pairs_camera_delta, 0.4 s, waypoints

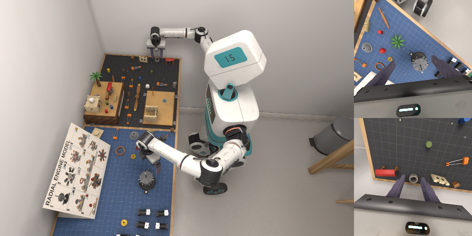R -151 -467 1747, -3 36 93, -100 -6 -1, 54. L -142 230 1199, -4 52 85, 66 66 -37, 128. Base. Camera 1314, 4 -52 -85

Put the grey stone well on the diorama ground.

R: position x=-3 y=-18 z=+20 rotation rx=+1.0 ry=-0.1 rz=+0.1 | L: position x=+0 y=+0 z=+0 | base forward=+0 left=+0 turn_left=+0.0
